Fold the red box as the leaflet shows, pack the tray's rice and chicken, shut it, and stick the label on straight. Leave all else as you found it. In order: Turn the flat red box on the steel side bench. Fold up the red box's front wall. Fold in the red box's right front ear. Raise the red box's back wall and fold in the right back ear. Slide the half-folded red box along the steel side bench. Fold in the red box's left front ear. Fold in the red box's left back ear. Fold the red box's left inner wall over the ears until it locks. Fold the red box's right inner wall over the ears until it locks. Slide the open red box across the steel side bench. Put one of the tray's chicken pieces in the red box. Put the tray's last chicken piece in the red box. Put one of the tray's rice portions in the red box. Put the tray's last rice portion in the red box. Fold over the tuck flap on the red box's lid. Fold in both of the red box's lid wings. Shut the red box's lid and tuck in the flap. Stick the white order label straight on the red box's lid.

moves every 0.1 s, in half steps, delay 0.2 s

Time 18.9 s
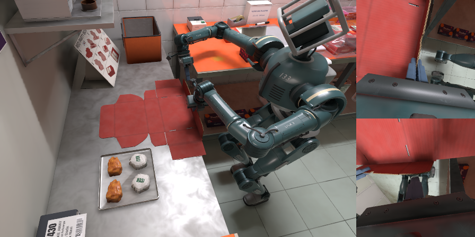C546 R523677504520589460483543589000e572631570 L530680449491590542598501519003e575639362

R441510477500502502500e457500461
R445504462e455500455
R454502449500502504500e458500452
R473500439e465498458
R490498433
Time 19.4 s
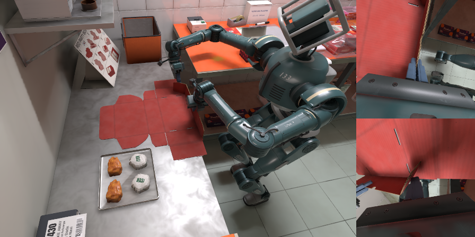C546 R511682501520589460484544589000e564632562 L530680449491590542598500520003e575639362

R509498437500500502500
R522500443500502504500
R531500456
R535500468
R532500480500500500500
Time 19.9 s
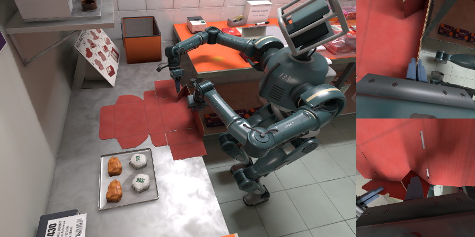C546 R510682484517590460483542589000e558632554 L530680449491590542598500520003e575639362

R529500489
R517500494
hold
R500502500500500500500
hold
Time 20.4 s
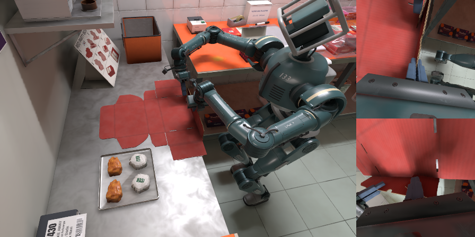C546 R517682479516590460483542589000e559632555 L530680449491590542598500520003e575639362

hold
R491494507
R478484517
R465474524
R459466529
R471446529499502506500
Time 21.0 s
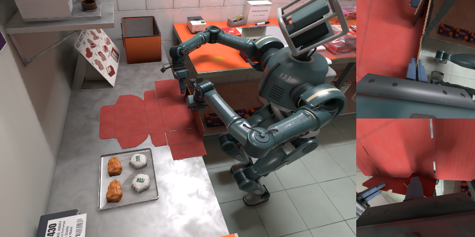C546 R514680481516590460483542589000e559631555 L530680449491590542598500520003e575639362

R485430526497506512520
R473440529494508515500
R451462530490508515532 L502506500498502500500
R425486535487510514500 L502508502499500506500
R410498537485510514526 L506512501497500512500
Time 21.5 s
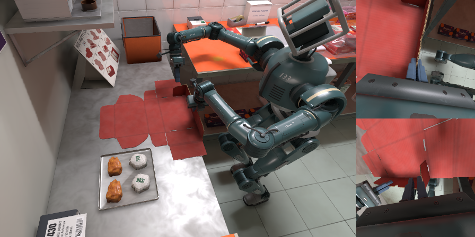C546 R506666489507590457483544588014e561627558 L530680449491590542598501520003e575639362

R402506539483510512500e481506478 L508514503496502517500
R400508540483510512521 L508518503496502519500
R402510537483510514500 L508520503496502519500
R409518529483508514514 L506520501496502519500
R427540510481506508500 L506520501496502517500
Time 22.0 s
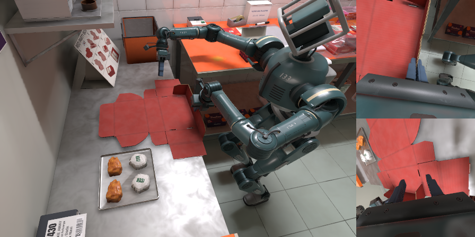C546 R485665499493584445485553583053e558629554 L532681449479590539597514520003e577638360

R449560492480504500504 L504520502498500514500
R470558485484502498500 L502516500499500508500
R484542486490500499500
R493522493 L498512500
hold
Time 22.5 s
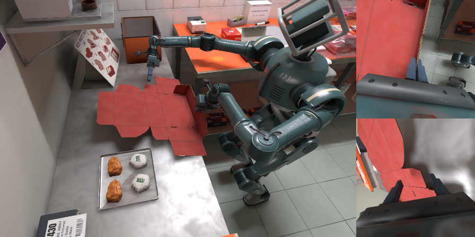C546 R468677501486572432486566574070e550636541 L533683449465586536593530519003e578639358

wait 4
R498502500
hold
hold
R499512490
R500522480
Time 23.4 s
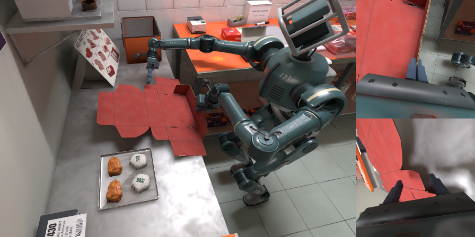C546 R467678500486572432486567573070e550638539 L533683449465586536593530519003e578639358

R503528471
R504524465500498500500 L498512500500502496500
R504512463 L496510498501502490500
R504500463500500500493 L492508499502500484500
R501488478 L492506499504500479500
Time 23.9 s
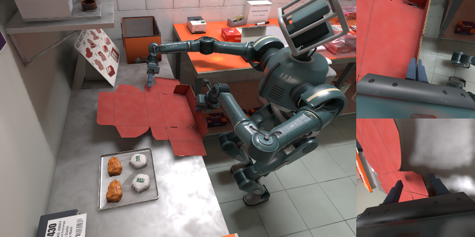C546 R468683494487572432485567573070e550640538 L533683449466586537594529519003e578639358

R499482488500500498486 L492504499503502477500
R495480493 L490502499503502475500
R493482493502500502490 L490502499503502477500
R493490491515500506500 L492502499504502479500
R495502489529502511490 L494502499502502484500
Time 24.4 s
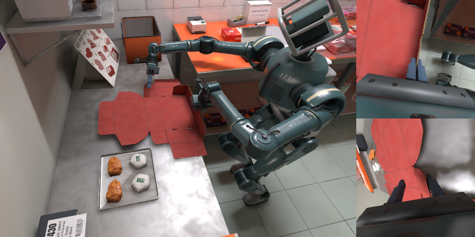C546 R468680489487572432486566573052e549639537 L531681449482590540597510520003e577639360

R494508485536502512500 L496502500501502490500
R494508485536504512492 L498504500
R494510483536502512500 Le498494502
R494510483538502512491
R494508483540502514500
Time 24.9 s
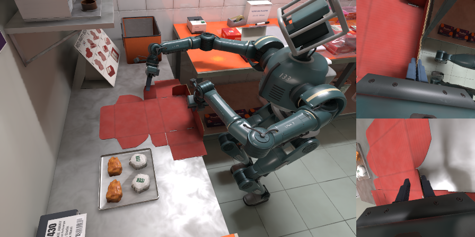C546 R466680486478586455482542589030e549633536 L530680449491590542598501520003e575639362

R492506483542502513490
R492506487540500512500
R495502489533500510487
R497500494519500506500
hold
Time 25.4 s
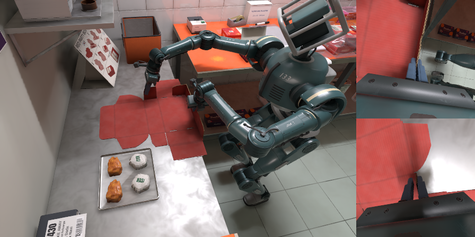C546 R465682481468594488480506598008e546627527 L530680449491590542598501520003e575638362

L500504500500502498500
hold
hold
hold
hold
hold
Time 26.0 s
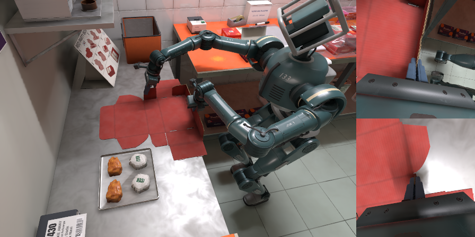C546 R464682481467594493480500598002e546626525 L530680449491590542598500520003e575638362

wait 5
R500500500500500500505
R502498500
R508492499500500502500
R518484500498500504500
R528480501499498506500
R534480502496498504500e515476543
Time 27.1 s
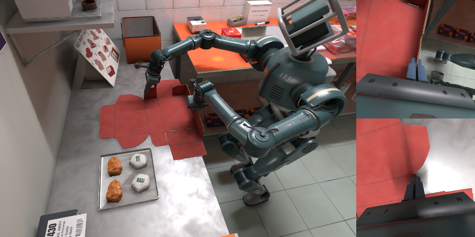C546 R465681481465593494481499598002e546625526 L530680448492590542598500520003e575638362

R540482501496498504505 L498504502
R542486501496496502500
R544490501496496502500
R544494501496496502500
R546500501496496502500
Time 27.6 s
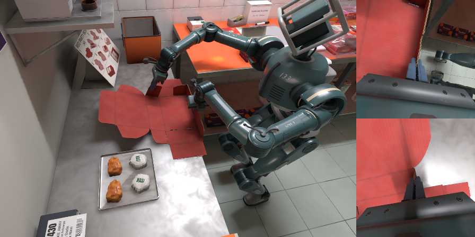C546 R473676483457590493482499598003e550620537 L531681449492591542598500519003e576638362

R546504501496496502500
R546508501498494502500
R544512501498494502500
R542518501498496502500
R542522499496496502500
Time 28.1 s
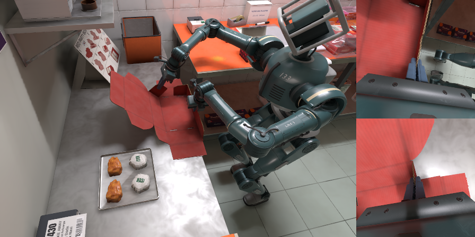C546 R483675485451587492481499598003e555619547 L531680448493590542598499519003e575638362

R538524500498496502500
R532526498498496502500
R520520498
R512516497
hold
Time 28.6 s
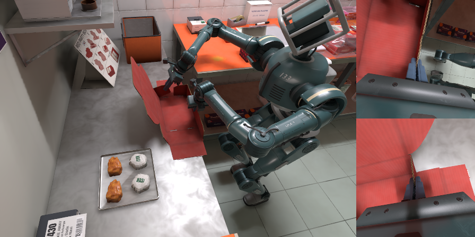C546 R490679486445583490482499598003e559621554 L531680448493590542598499519003e575638362

hold
hold
B500502500
B499506500
B499513500
B498519500
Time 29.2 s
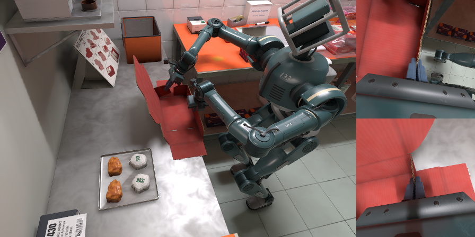C546 R491679486445583490482499598003e559621554 L531680448493590542598499519003e575638362

B497524500
B496528500
B496532500
B496535500
B496536500
